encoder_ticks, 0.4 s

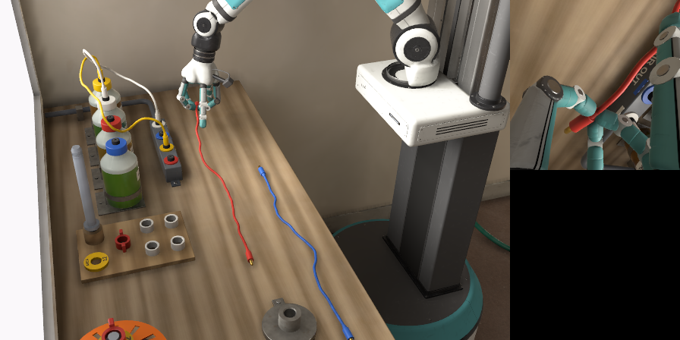R joints 23 32 102 17 37 -15, 615 -186 88, 22 9 -97, 92 -35 18, 6, tips 0 -12 131, 99 -32 141, 5 7 131, -7 10 132, -100 -33 140. Torso joints 640. Base. Camera 910 1335 998, -24 -77 -59, -95 30 0
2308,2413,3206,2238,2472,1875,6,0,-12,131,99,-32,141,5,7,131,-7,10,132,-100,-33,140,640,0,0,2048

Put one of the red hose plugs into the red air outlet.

2308,2340,3276,2458,2416,1826,0,0,-1,123,100,-32,140,-1,-2,124,-1,0,124,-100,-32,140,640,0,0,2048
